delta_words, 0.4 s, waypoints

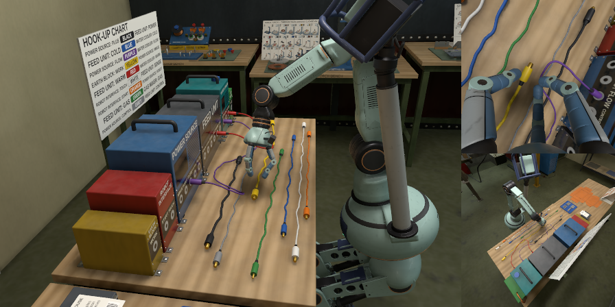R 42 629 1083, -22 87 -44, -97 -15 18, 23, tips 0 -40 146, 8 5 147, -8 5 147. Base. Camera 719, -2 46 89, 100 5 0

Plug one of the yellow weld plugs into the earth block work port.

R down 14 tipaway 0 open 1i501500500m500500500 B500500500
